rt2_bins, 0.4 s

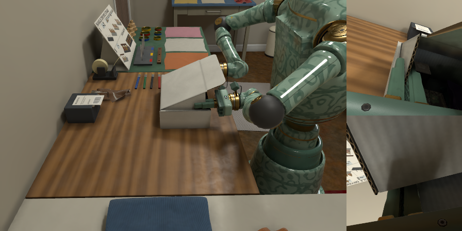R 492 -140 109, 100 -2 -6, 3 100 7, 3. L 492 138 105, 100 3 -7, 4 -100 6, 3. Base. Camera 581 996 648, 0 -82 -57, -100 0 0

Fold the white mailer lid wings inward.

0 129 127 133 128 137 128 245 129 128 132 128 137 129 245 128 128 128
